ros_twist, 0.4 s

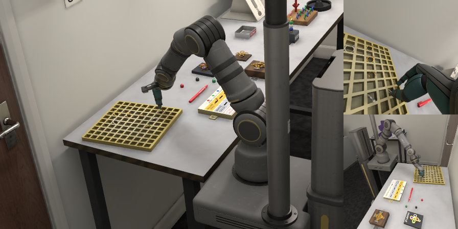R 516 -215 901, 8 -2 -100, 71 -70 7, 6, tips 12 26 105, 13 53 106, 5 37 62. Base. Camera -466 1201 1844, 48 -72 -50, -86 -49 -11

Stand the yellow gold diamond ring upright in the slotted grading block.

twist: {linear: {x: 0.061, y: 0.052, z: -0.005}, angular: {x: 0.06, y: 0.11, z: -0.28}}
gripper: {position: 0.007}
thumb: {thumb_x: 0.000, thumb_y: 0.000, thumb_z: 0.000}
index: {index_x: 0.000, index_y: 0.000, index_z: 0.000}
middle: {middle_x: 0.000, middle_y: 0.000, middle_z: 0.000}
cmd_vel: {linear: {x: 0.000, y: 0.000}, angular: {z: 0.000}}
